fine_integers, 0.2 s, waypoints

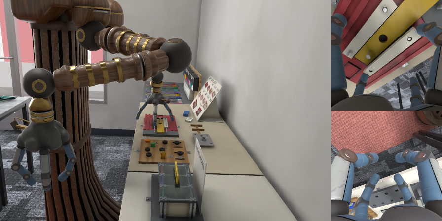R 48 -720 199, 0 0 -100, 94 34 0, 60, tips 0 -40 179, 40 0 179, 0 40 179, -40 0 179. L 367 294 56, -1 1 -100, 1 -100 -1, 165, tips 0 95 179, 116 0 177, 0 -89 179, -115 0 177. Base. Camera 349 -1459 644, 5 96 -29, 100 -3 5
4769,-72025,19879,17995,25742,23,5984,0,-3983,17870,3959,3,17876,-1,3960,17875,-3967,2,17875,36710,29408,5579,-31321,-183,82,16452,0,9484,17868,11583,24,17687,-29,-8928,17890,-11535,-50,17695,0,0,0

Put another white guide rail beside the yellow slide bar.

4781,-72019,19879,17997,25744,32,5969,0,-3942,17904,3957,3,17937,-1,3958,17936,-3961,2,17936,36716,29460,4660,-31316,-184,67,14947,0,8181,18006,11547,24,17702,-29,-7134,17961,-11498,-49,17711,-3,9,3
